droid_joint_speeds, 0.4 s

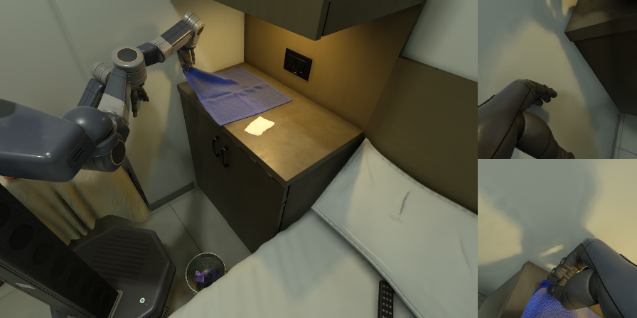R joints -1 106 103 23 -76 -82 -62, 714 -236 899, 0 0 -100, 76 64 0, 0, tips 13 38 124, 21 52 126, 3 51 125, -13 47 122, -28 48 109. L joints -38 53 -1 82 -22 -103 28, 530 -74 800, 0 0 -100, -100 0 0, 96, tips 15 12 123, 21 -106 124, 4 -106 125, -13 -107 122, -28 -104 102. Torso joints 358. Camera -321 -631 1417, 69 10 -72, 14 -99 0

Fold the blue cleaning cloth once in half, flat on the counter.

[0.00, -0.02, -0.12, 0.00, 0.12, -0.03, 0.01, 1.00, 0.000, 0.000, 0.000, 0.000, 0.000, 0.000, 0.000, 0.000, 0.000, 0.000, 0.000, 0.000, 0.000, 0.000, 0.000, 0.00, 0.00, 0.00, 0.00, 0.00, 0.00, 0.00, 0.00, 0.000, 0.000, 0.000, 0.000, 0.000, 0.000, 0.000, 0.000, 0.000, 0.000, 0.000, 0.000, 0.000, 0.000, 0.000, -0.001]
